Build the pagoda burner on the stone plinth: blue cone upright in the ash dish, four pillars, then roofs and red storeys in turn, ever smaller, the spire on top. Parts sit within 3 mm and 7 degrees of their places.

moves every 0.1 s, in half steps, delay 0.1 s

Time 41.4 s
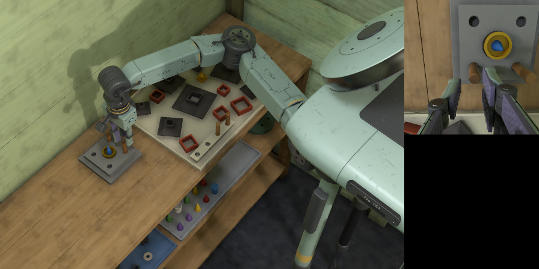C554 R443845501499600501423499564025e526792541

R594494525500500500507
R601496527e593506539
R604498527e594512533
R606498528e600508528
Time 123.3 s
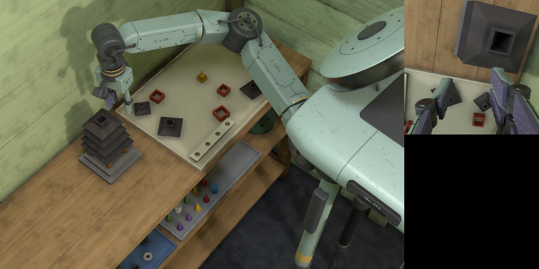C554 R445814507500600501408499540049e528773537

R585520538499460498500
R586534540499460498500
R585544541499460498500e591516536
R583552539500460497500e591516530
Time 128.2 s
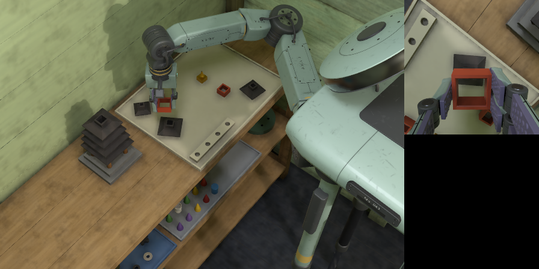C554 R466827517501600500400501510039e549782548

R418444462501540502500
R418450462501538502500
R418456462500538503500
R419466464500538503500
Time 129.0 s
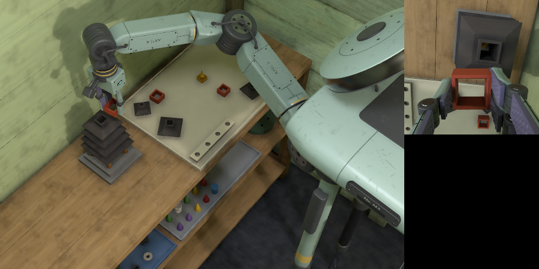C554 R433812501501600500420501560039e517771528

R460506484501514502500
R474510491
R488512495
R496508498
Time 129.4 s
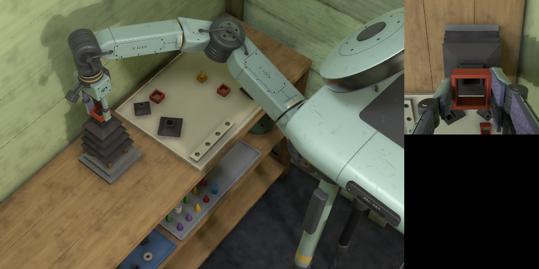C554 R427814499500600501424500565039e512772524

hold
R500500500
hold
R500502500
R500508500
R500514500
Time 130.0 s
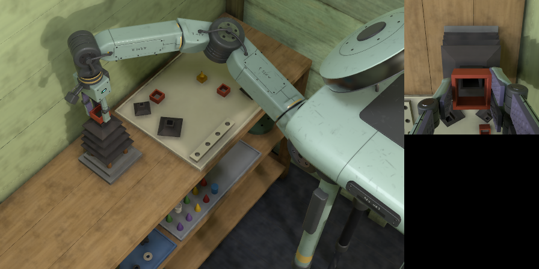C554 R427815499500600501423500564039e512772524

R500518500
R499518498
R499518498
R500516500
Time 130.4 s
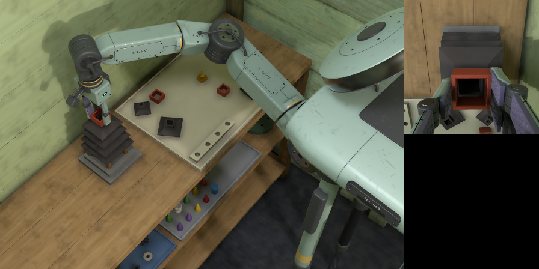C554 R427819499500600500423500564039e512774525

R501514502
R500510500
R500506500
hold
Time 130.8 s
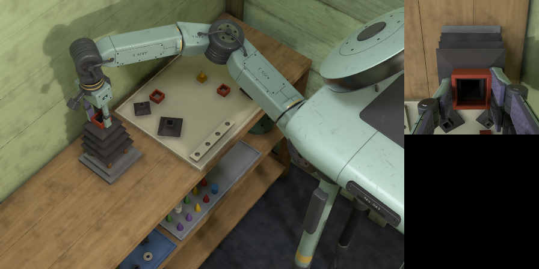C554 R427821499500600501424500564039e512775525

hold
R500502500500500500512
hold
hold
hold
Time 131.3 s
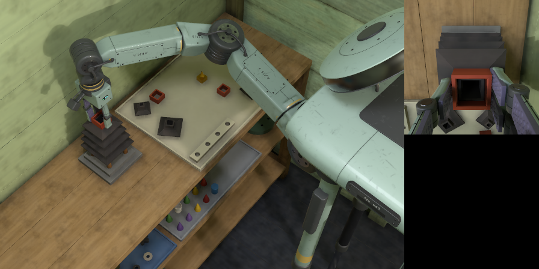C554 R427821499500600501424500564048e512775525

hold
hold
R500492500
R500482500
R504470502500498500500
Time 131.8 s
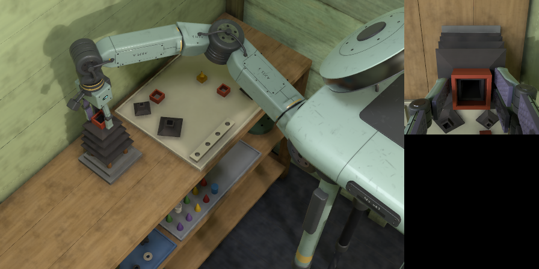C554 R427820499500600501424500564051e512774525

R511460507500496500500
R532462520500490500500
R559476536500478500500
R582494551500470500493
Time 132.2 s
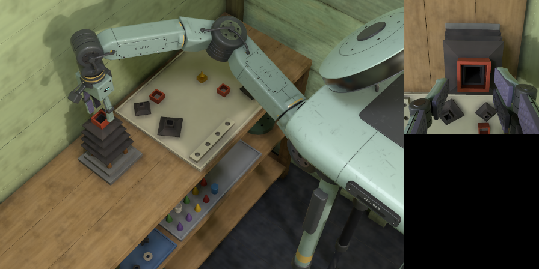C554 R432813501500600501420499560051e518771529

R590504557500466500500
R589524555499466498500
R580550548499470498500
R569574541499474498500
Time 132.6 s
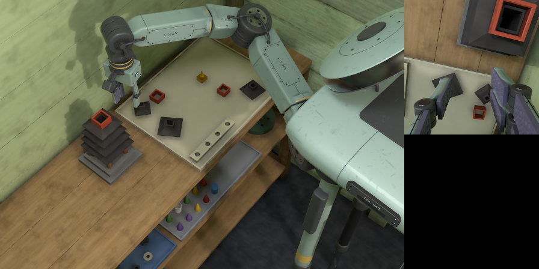C554 R450816513499600501408499539044e537774541

R559586536499476498500
R555592534500478497500
R554594533500480497500
R551588530499480498500
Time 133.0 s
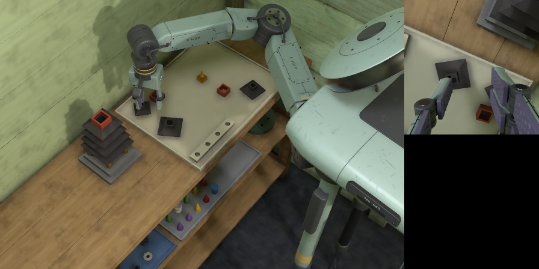C554 R462834520500600500403500523044e549785548

R547580528499482498500
R538568523500488500500
R526552515500494500500
R515538508500496500500
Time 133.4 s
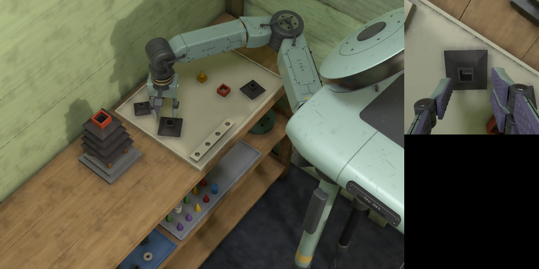C554 R471849525500600500401500513044e558793551

R508526506
R503514503
hold
hold
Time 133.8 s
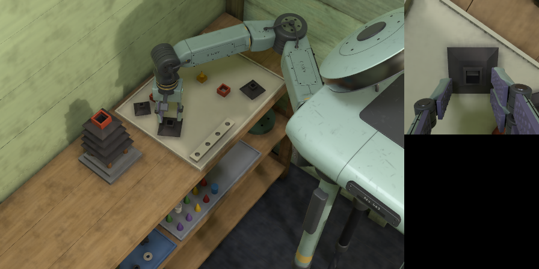C554 R473854527500600500401500511044e560795552

hold
R499510498
R497522497
R497530497
R499530498500500500478
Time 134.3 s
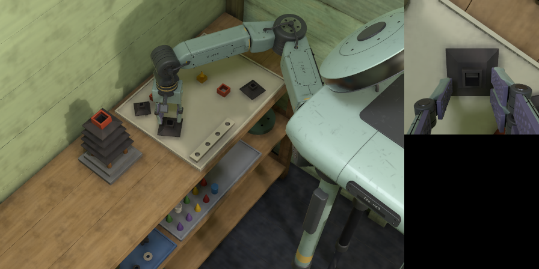C554 R472857526500600500401500511044e559796552

R500524500
R500516500
R500508500
hold
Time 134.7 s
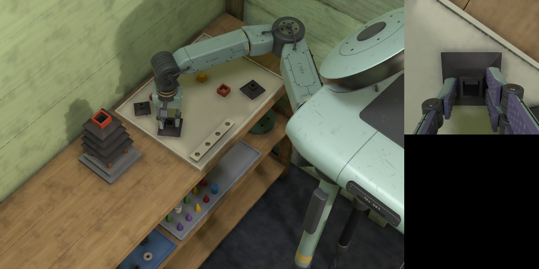C554 R472862526500600500401500511026e559798552

R500502500500500500490
R500502500500500500490
R500502500500500500490
hold
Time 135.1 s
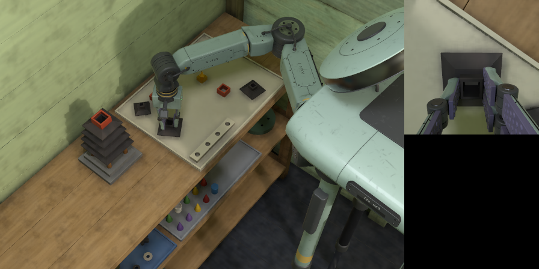C554 R472862526500600500401500511025e559798552

R500500500
R500490500e500500500
R499474498e500494500
R488450492500504500500e487482498
R477430485500508500500e474466494
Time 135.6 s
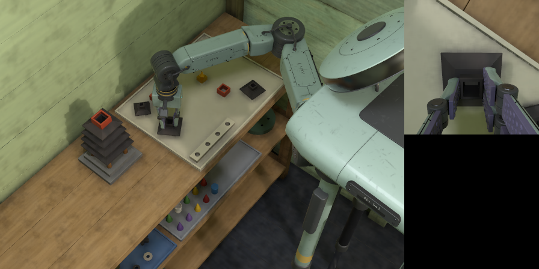C554 R472858526500600500401500512025e558797552

R463416479502512499500
R458410475502516499500
R453404472500518500500
R451402470500518500500
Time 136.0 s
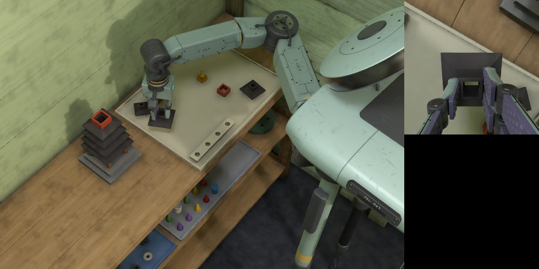C554 R464841521500600500402500521025e548786548

R454404471500518500500
R451404470500520500500
R449406470498520501500
R446416467500520500500
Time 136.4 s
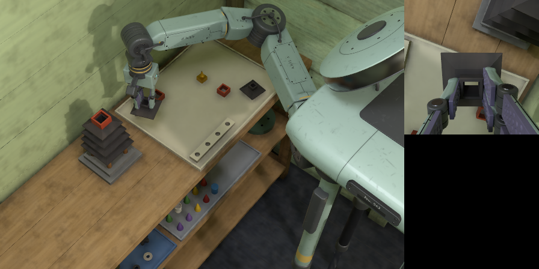C554 R454820515500600500406500535025e537775542

R431434459500526500500
R419458451500532500500
R418478449501532502500
R426488456501528502500
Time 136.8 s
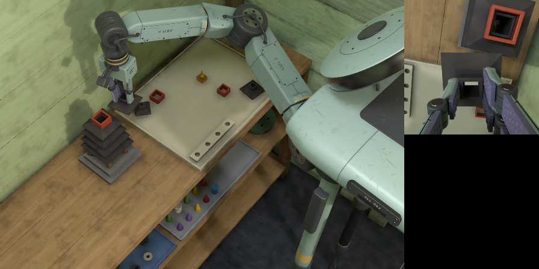C554 R439808506501600499415501552025e521769530

R441496464501522502500
R458504475501516502500
R474510485
R486512493
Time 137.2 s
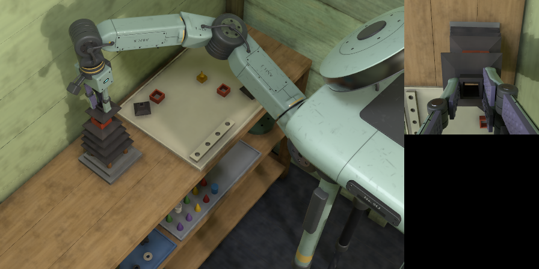C554 R428807499501600500423501564025e512769522

R494510500
hold
hold
hold
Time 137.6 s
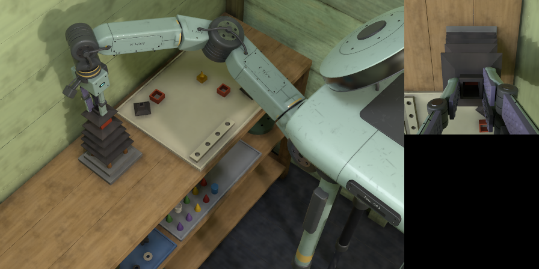C554 R427809499500600500423500564025e511769522

R500506500
R500514500
R500518500
R500518500
R500514500
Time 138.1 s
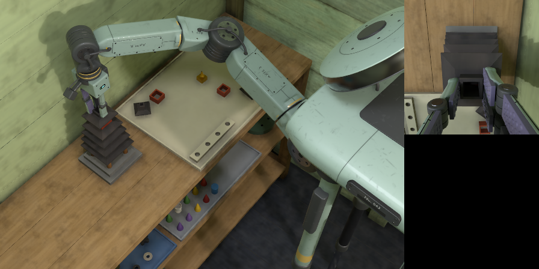C554 R427811499500600500423500564025e511771523

R500510500
R500506500
hold
hold
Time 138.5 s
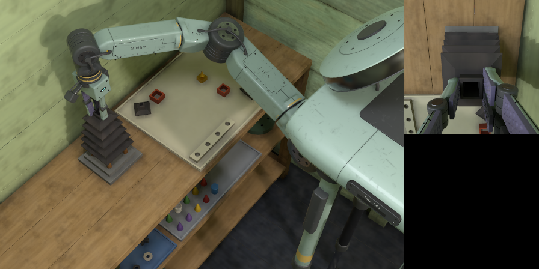C554 R427813499500600500423500564025e512771523

hold
R500500500500500500512
hold
hold
hold
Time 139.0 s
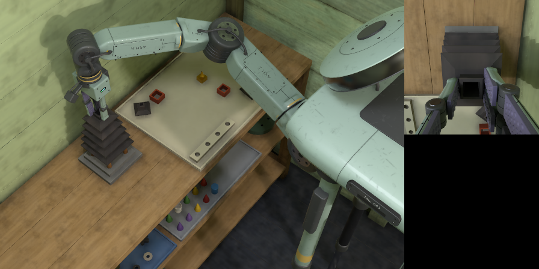C554 R427813499500600500423500564035e512771524

hold
hold
R500494500
R500482500
R506472510
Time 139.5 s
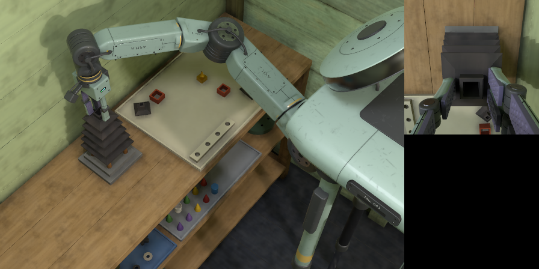C554 R427812499500600500423500564037e511771523

R515466527
R530472551500498500500
R544484573
R552502589500496500517
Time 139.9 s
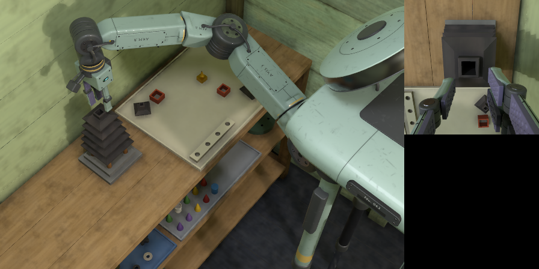C554 R431806506500600500423500564037e518768528

R552516592
R551536588500496500500
R545558577
R541574570
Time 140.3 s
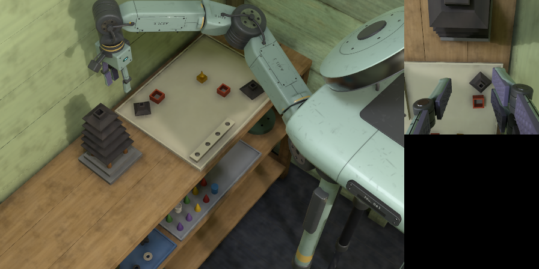C554 R442811525499600500421499562054e531772538

R537582565499498498500
R537584563
R537586563500498500500
R536584561
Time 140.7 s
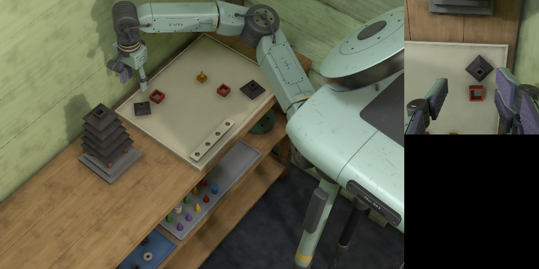C554 R450829538500600499421500561054e541782545

R535582560502498499500
R534580558502498499500
R530574551500498500500
R525562542
